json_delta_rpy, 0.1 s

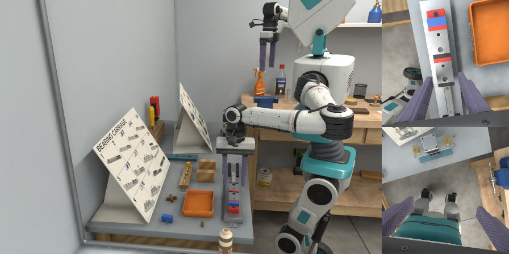R 302 -37 387, 0 0 -100, 0 -100 0, 128. L 216 518 60, 0 0 -100, 91 41 0, 52. Base. Camera -161 1408 623, 50 -80 -34, -85 -52 -2

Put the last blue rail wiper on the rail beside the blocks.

{"left": {"position": {"x": 7.0, "y": 13.8, "z": 8.0}, "rotation": {"roll": 0.3, "pitch": -0.1, "yaw": -0.4}, "grip": 0.44}}
